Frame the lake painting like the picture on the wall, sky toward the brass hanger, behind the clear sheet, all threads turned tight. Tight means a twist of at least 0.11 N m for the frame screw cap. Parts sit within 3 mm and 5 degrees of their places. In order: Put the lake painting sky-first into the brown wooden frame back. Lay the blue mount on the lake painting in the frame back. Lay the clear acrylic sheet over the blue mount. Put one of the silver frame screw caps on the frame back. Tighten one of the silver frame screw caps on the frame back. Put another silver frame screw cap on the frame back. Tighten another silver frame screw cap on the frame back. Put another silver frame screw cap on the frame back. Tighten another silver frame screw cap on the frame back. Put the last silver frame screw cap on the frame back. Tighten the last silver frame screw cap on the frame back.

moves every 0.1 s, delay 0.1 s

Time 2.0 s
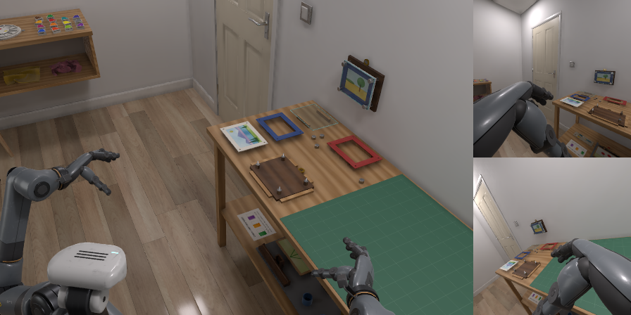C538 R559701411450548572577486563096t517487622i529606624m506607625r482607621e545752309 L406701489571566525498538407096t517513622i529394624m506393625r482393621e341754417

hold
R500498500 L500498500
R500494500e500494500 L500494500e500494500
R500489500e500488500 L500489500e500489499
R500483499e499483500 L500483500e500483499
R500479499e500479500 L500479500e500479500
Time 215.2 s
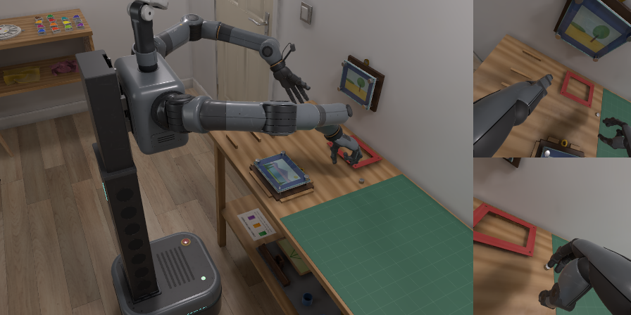C538 R603739556501600500600499507045t517516624i526577624m506577625r487540566e529652490 L561708615528549418455431443026t558397574i533360601m506347601r478356597e454659674

R538515494501486499500
R531523495501491500500
R522527497
R514525499
R509518500
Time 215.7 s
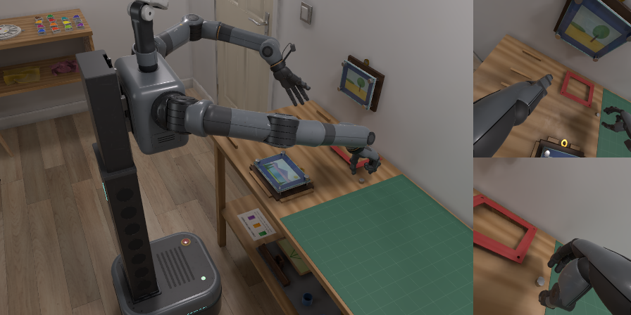C538 R620749553501600500597499525045t517516624i526577624m506577625r487540566e531665495 L561708615528549418455431443026t558397574i533360601m506347601r478356597e454659674

R504510500
hold
hold
hold
hold
R500500500
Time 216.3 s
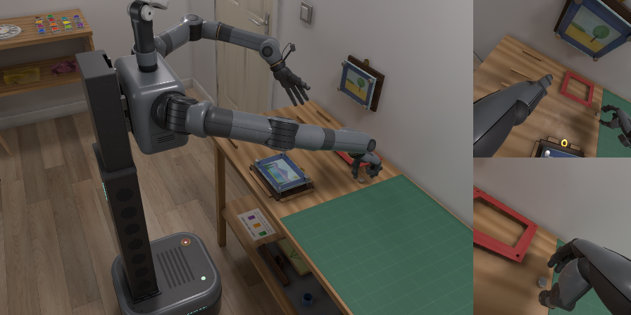C538 R621752553501600501597499524045t517516624i526577624m506577625r487540566e532670498 L561708615528549418455431443026t558397574i533360601m506347601r478356597e454659674

R500502500t500506500i500495500m500495500
R499507501
R498510502m500495500
R499512501t500504500i500496500m500495500
R500511499t500504500i500496500m500495500
R500508499t500504500i500496500m500495500
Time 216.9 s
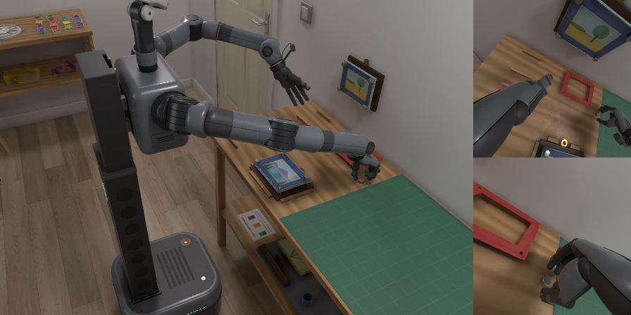C538 R621756553501600501597499524034t517522624i526572624m506571625r487540566e532672499 L561708615528549418455431443026t558397574i533360601m506347601r478356597e454659674

R500505500t500504500i500496500m500495500
Rt500504500i500496500m500495500
Rt500504500i500496500m500495500
R500500500t500504500i500496500m500495500
Rt500505500i500496500m500495500
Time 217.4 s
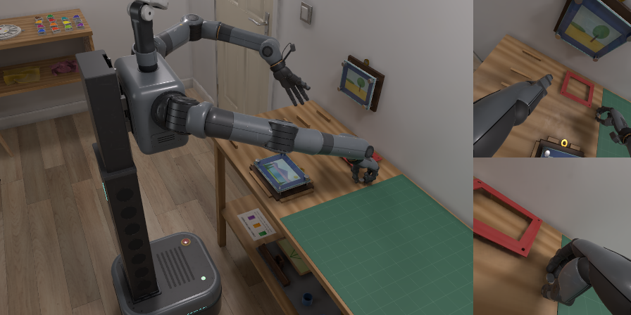C538 R621759553501600501597499524021t517527624i525566624m506563625r487540566e532674500 L561708615528549418455431443026t558397574i533360601m506347601r478356597e454659674

Rt500505500i500495500m500495500
Rt500502500i500495500m500495500
Rt500503499i500499500m500499499
Rt501510497i500497499m500497498r500501499
Rt502516495i500495498m500495497r500500497
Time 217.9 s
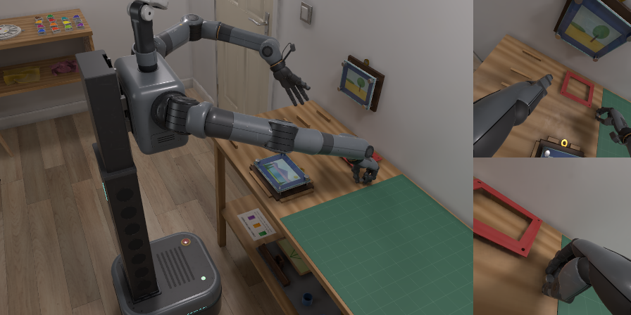C538 R621759553501600501597499524014t517529624i525561625m506558625r487540566e532674500 L561708615528549418455431443026t558397574i533360601m506347601r478356597e454659674

Rt502517495i499493497m500493497
Ri499492497m500492497r500500497
Ri499491497r500500497
Rr500500497
Rr500500497
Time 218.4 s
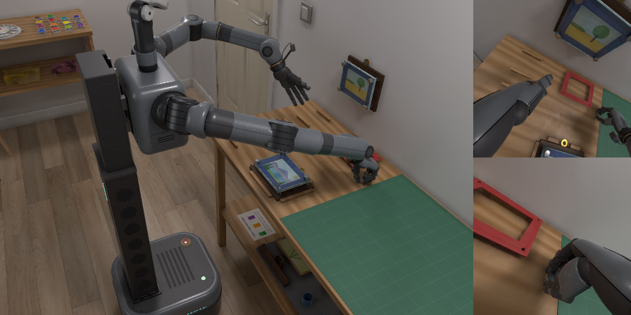C538 R621759553501600501597499524011t517533623i525562624m506558625r487540562e532674500 L561708615528549418455431443026t558397574i533360601m506347601r478356597e454659674

hold
R500499501r500501497
hold
hold
Rr500501499
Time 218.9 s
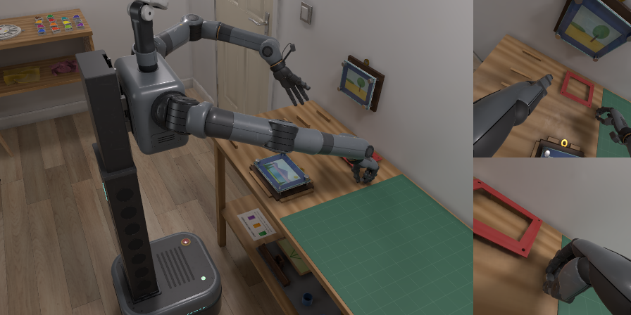C538 R621759553501600501597499524011t517533623i525562624m506558625r487541558e532674500 L561708615528549418455431443026t558397574i533360601m506347601r478356597e454659674

R499498500
R496493499
R492486497
R488477497500499500500
R483473496
R473472494500498500500
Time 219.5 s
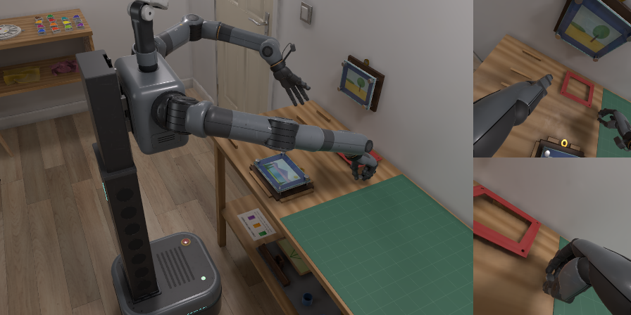C538 R618753552501600501597498525011t517533623i525562624m506558625r487542557e531668495 L561708615528549418455431443026t558397574i533360601m506347601r478356597e454659674

R464475491500496500500
R455484488499494501500e484472468
R450493487499493501500
R448497488500492501500
R447498488500491501500
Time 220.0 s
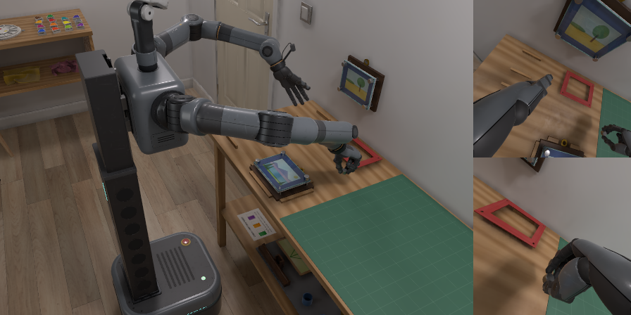C538 R598743548502600500595498532011t517533623i525562624m506558625r487542557e524653479 L561708615528549418455431443026t558397574i533360601m506347601r478356597e454659674

R447499487500491501500
R447499487500491501500
R447499487500491501500
R448499487499492501500
R449499488499492501500
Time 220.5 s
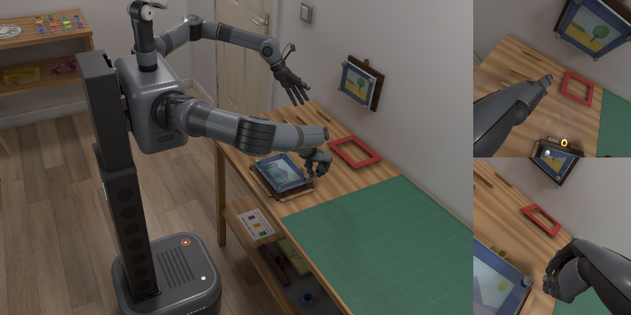C538 R570742541502600501588498547011t517533623i525562624m506558625r487542557e510648463 L561708615528549418455431443026t558397574i533360601m506347601r478356597e454659674

R452499489500492501500
R458501489500494501500
R465503489500496501500
R474503491
R481503493
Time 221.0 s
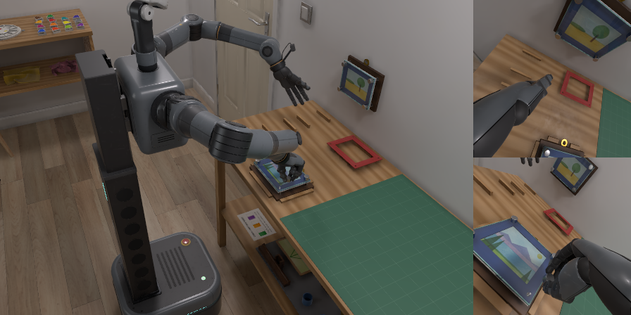C538 R546742534502600501582498557011t517533623i525562624m506558625r487542557e495645452 L561708615528549418455431443026t558397574i533360601m506347601r478356597e454659674

R490502496
R497501499
hold
hold
R499505502
